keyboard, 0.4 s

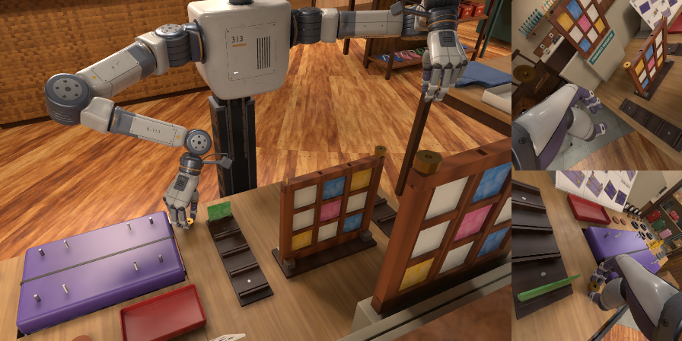R -204 701 706, 0 100 0, -46 0 -89, 16, tips 15 31 124, 24 63 125, 6 62 125, -10 40 64, -21 39 57. L 401 371 784, 0 100 0, 4 0 100, 25, tips 15 -26 125, 24 -67 125, 6 -67 125, -10 -40 66, -21 -39 60. Base. Camera 719, -2 60 80, 100 3 0

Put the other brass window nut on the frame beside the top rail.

R> d27 r63 s26 q6 x15 index 0 -2 -1 middle -1 -1 0 ring 0 0 -4 little 0 0 -3 L> x1
